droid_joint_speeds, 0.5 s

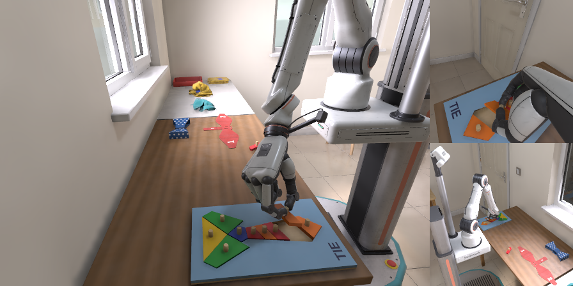R joints -38 32 129 -44 -33 69, 383 424 62, -29 30 -91, 74 68 -1, 0, tips 25 50 154, 26 78 157, 10 63 89, -15 60 80, -31 59 72. Torso joints 535. Base. Camera 540 867 476, 2 -90 -43, -100 -1 -4

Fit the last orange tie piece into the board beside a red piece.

[-0.05, 0.14, -0.06, 0.08, -0.06, -0.10, 1.00, 0.000, 0.000, 0.000, 0.000, 0.000, 0.000, 0.000, 0.000, 0.000, 0.000, 0.000, 0.000, 0.000, 0.000, 0.000, 0.000, 0.000, 0.000, 0.000]
